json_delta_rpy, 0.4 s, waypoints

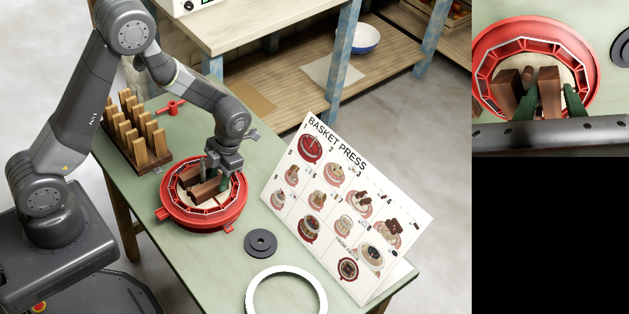R 479 -116 106, -21 1 -98, 0 -100 -1, 39. Base. Camera -5 -865 1210, 39 54 -75, 82 -58 1

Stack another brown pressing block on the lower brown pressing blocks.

{"arm": {"position": {"x": 11.9, "y": 14.2, "z": 72.5}, "rotation": {"roll": -0.3, "pitch": -0.5, "yaw": -3.9}, "grip": 0.51}, "base": {"forward": -0.1, "left": 0.0, "turn_left": 0.0}}
